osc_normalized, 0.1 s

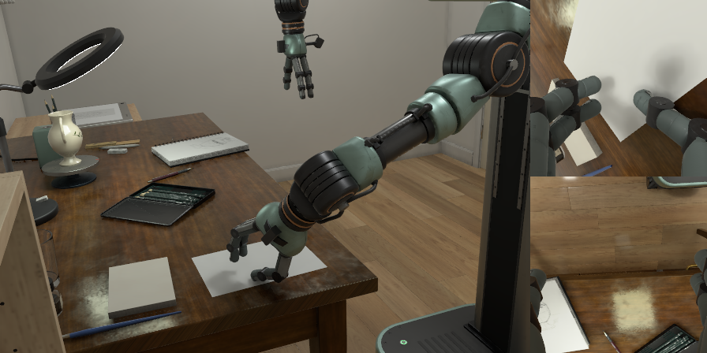R 330 -388 953, 0 0 -100, 0 100 0, 126, tips 0 -75 146, 12 74 147, -12 74 147. L 648 181 779, 38 -55 -74, -42 61 -67, 28, tips 0 22 145, 12 -23 146, -12 -23 146. Camera 840 949 1220, -27 -90 -34, -95 31 -7

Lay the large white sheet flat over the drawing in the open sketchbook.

[0.000, 0.000, 0.000, 0.000, 0.000, 0.000, -1.00, 0.000, 0.000, 0.000, 0.000, 0.000, 0.000, 0.000, 0.000, 0.000, 0.000, 0.000, 0.000, 0.000, 0.000, 0.000, 0.52, 0.000, 0.000, 0.000, 0.000, 0.000, 0.000, 0.000, 0.000, 0.000]
